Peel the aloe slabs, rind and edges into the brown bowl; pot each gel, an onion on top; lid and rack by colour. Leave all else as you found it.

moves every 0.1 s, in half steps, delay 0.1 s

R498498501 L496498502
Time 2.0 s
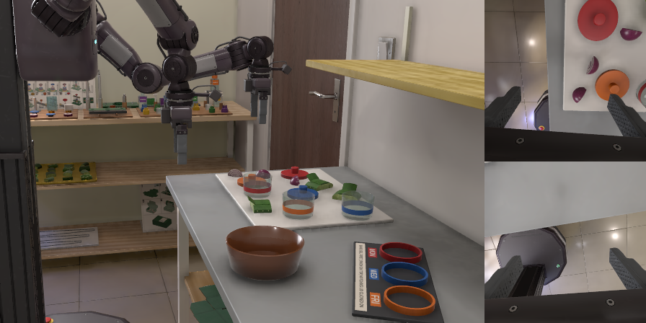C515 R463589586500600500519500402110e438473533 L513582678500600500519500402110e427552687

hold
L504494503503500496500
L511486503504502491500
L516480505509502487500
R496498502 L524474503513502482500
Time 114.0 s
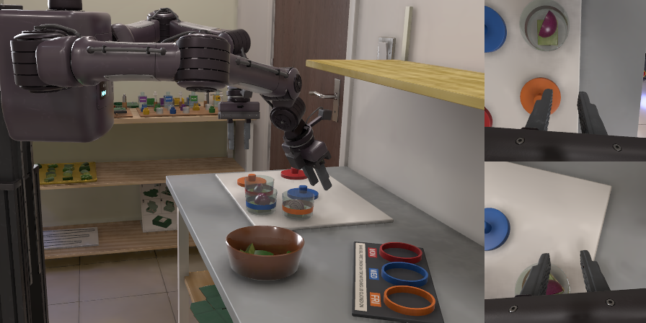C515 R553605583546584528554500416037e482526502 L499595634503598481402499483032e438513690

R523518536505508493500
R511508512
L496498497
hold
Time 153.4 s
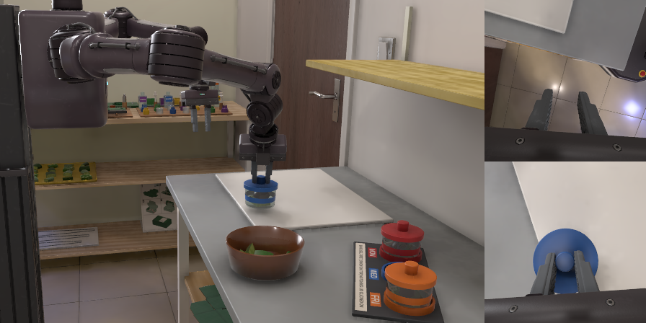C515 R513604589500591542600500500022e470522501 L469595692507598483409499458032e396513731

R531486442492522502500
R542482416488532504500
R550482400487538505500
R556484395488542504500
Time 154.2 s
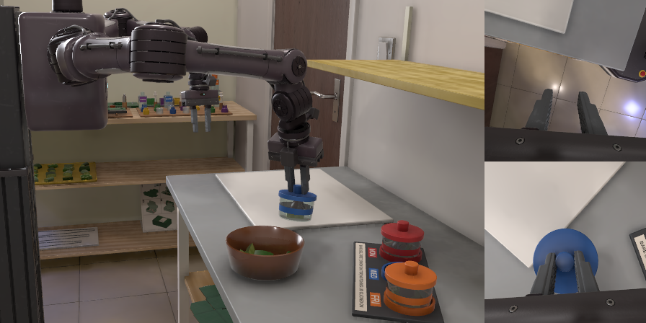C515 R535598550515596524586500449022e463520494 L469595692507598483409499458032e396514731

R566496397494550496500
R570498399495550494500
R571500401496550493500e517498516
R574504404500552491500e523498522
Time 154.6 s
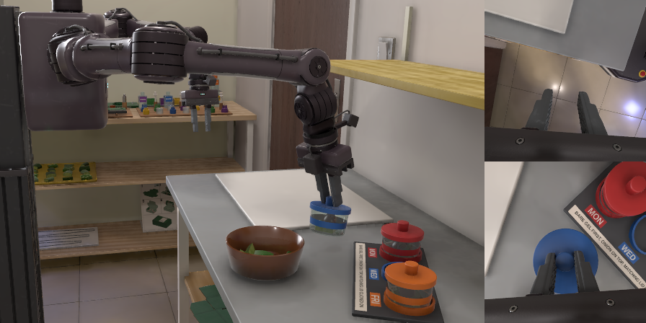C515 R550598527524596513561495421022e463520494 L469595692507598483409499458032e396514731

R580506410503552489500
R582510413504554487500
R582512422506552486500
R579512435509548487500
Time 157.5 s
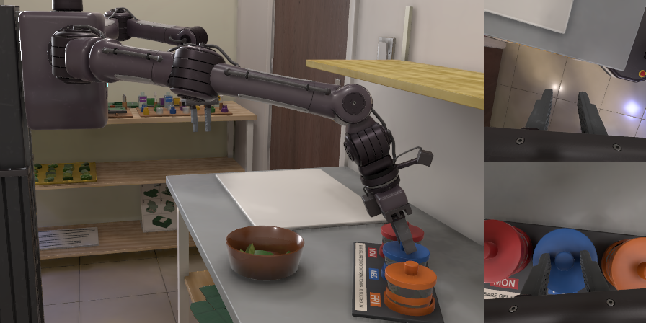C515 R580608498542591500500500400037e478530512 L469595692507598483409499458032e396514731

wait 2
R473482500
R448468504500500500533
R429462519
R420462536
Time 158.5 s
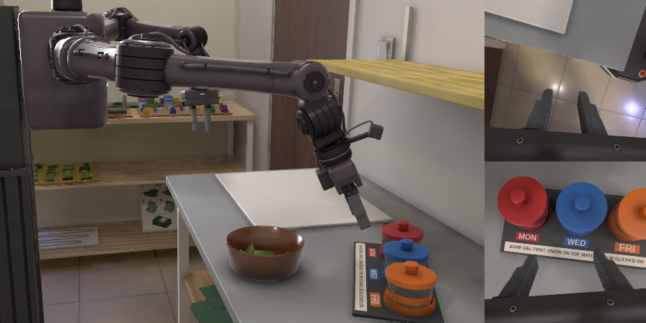C515 R554596510543590500500500400070e453525486 L469595692507598483409499458032e396514731

R466490522
R487498509
hold
hold
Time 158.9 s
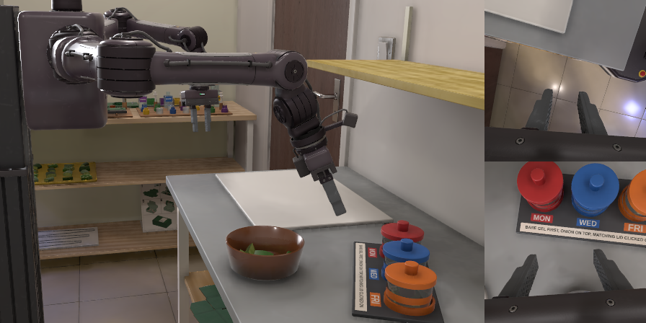C515 R549594514543591500500500400070e451525485 L469595692507598483409499458032e396514731

R496498502
hold
hold
hold
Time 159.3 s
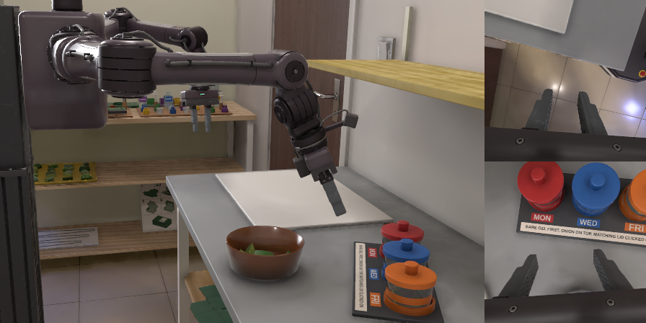C515 R549594514542591500500500400070e451525485 L469595692507598483409499458032e396514731

hold
hold
hold
hold
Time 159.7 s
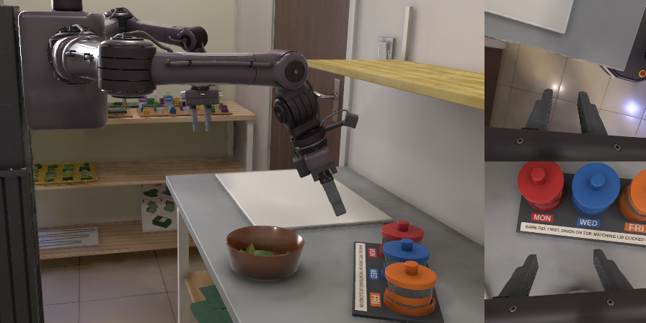C515 R549594514542591500500500400070e451525485 L469595692507598483409499458032e396514731

done
